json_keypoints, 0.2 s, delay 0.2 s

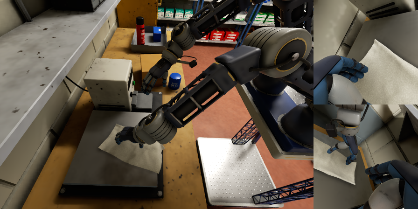R 785 14 231, 13 12 -98, 71 68 18, 81, tips 13 -11 103, 18 89 104, 3 90 105, -11 90 102. L 873 188 99, 3 3 -100, -94 35 -2, 70, tips 13 2 104, 18 -81 105, 3 -80 106, -11 -81 102. Camera 794 441 618, -3 -66 -75, -100 -2 5
{"right": {"points": [770.0, -0.9, 349.3, 749.7, -20.3, 222.2, 821.3, 48.0, 240.1], "thumb": [12.5, -10.5, 103.2], "index": [17.7, 89.1, 104.2], "middle": [3.3, 89.7, 105.3], "ring": [-10.5, 89.7, 102.4]}, "left": {"points": [869.3, 184.1, 219.0, 830.6, 203.2, 98.2, 915.3, 171.9, 100.0], "thumb": [12.7, 2.3, 104.3], "index": [17.9, -80.9, 105.3], "middle": [2.9, -80.3, 105.6], "ring": [-10.8, -81.2, 102.1]}}

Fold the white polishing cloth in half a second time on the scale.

{"right": {"points": [770.0, -0.8, 349.2, 749.7, -20.3, 222.1, 821.3, 48.1, 240.0], "thumb": [12.7, -10.8, 102.8], "index": [17.7, 89.1, 104.4], "middle": [3.4, 89.9, 105.2], "ring": [-10.4, 89.5, 102.5]}, "left": {"points": [869.1, 182.9, 199.2, 830.5, 202.0, 78.4, 915.2, 170.7, 80.1], "thumb": [12.7, 2.2, 104.3], "index": [17.8, -81.0, 105.1], "middle": [2.9, -80.5, 105.1], "ring": [-10.7, -81.4, 102.1]}}
